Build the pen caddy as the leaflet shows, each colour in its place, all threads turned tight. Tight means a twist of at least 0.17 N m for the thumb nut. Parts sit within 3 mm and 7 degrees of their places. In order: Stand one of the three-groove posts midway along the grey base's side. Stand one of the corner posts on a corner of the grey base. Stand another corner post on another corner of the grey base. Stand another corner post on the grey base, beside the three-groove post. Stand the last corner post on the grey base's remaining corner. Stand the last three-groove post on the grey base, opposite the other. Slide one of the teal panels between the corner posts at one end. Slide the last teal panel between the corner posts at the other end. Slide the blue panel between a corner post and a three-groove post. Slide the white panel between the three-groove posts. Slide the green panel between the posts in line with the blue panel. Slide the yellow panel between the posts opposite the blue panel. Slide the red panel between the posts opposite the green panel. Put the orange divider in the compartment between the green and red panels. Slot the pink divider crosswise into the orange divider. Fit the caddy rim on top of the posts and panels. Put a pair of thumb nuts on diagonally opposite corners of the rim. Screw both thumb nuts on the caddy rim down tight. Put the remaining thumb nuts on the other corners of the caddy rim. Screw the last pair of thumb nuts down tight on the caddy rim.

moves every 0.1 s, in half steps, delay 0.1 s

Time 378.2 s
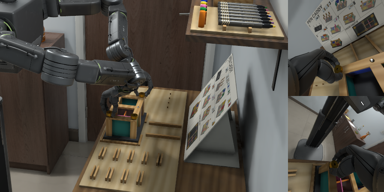C526 R478688596500600500427500568019t513524604i520556605m505556605r492534554l482533549e445620535 L507687637500600501402500480020t512478604i520445604m505445604r492467554l482468549e470614701

R496498502500516500500i499493499r500500498l500500498 L498498501498514501500l501499498e498490505
R496496502500540500500m500492497r500500498l500500498 L498498501498536501500r500500498
R496496502499576498500r500500498l500500498 L498500501498568501500r500500498l500500498e486480542
R496496502499610498500t503517495i499493498r500500498e449480435 L498500501498602501500r500500498l500500498
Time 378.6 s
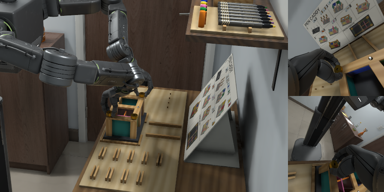C526 R478688596500600500436500577018t512524604i520556605m505555605r492533551l482533546e444620534 L507687637500600500400500491018t512477604i520447605m505446604r492467551l483467547e470613702

R496496502500632500500r500500498l500501498 L498500501498622501500
R498496501502642499500e448444449 L496500502498632501500m500505499r500500498l500500498
R498498501502632499500 L496500502497622499500e483470530
R497496503504606498500t502516495i499494498m500494498r500501499l500501499 L496498502497600499500
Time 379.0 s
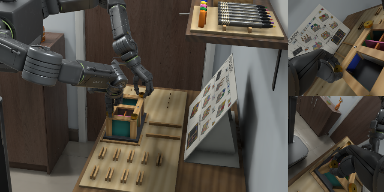C526 R478688596500600497503503600018t512524604i520555605m505555605r492533549l482534544e436615524 L506688637498600501416498554018t513477604i520446605m505446604r492467549l482467544e466608712

R497496503504584498500 L499498503497578497500m500507498r499499499l500499499e497476497
R495496502504568500500t502515495l500501499e509426529 L501498502497564497500e499506503
R493496503503562501500r499501499l500501499 L502498499497558499500e500544515
R494498505503570501500t502516495 L500500500500568500500e497584528
